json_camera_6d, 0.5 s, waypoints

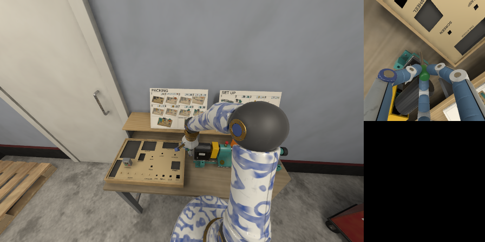R 43 176 740, -2 63 78, -14 -77 62, 12, tips 0 -14 146, 11 6 146, -14 7 146. Base. Head 4 42. Camera 811, 0 -74 -67
{"arm": {"position": [0.043, 0.176, 0.740], "rotation": [-0.990, 0.093, -0.104, -0.138, -0.772, 0.621], "gripper": 0.012, "thumb": [0.000, -0.014, 0.146], "index": [0.011, 0.006, 0.146], "middle": [-0.014, 0.007, 0.146]}, "base": [0.000, 0.000, 0.000], "head": [0.068, 0.733]}

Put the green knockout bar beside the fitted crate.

{"arm": {"position": [-0.075, 0.171, 0.762], "rotation": [-0.933, 0.240, -0.269, -0.356, -0.731, 0.582], "gripper": 0.000, "thumb": [0.000, -0.002, 0.140], "index": [-0.005, -0.002, 0.136], "middle": [0.004, -0.003, 0.135]}, "base": [0.000, 0.000, 0.000], "head": [0.064, 0.732]}
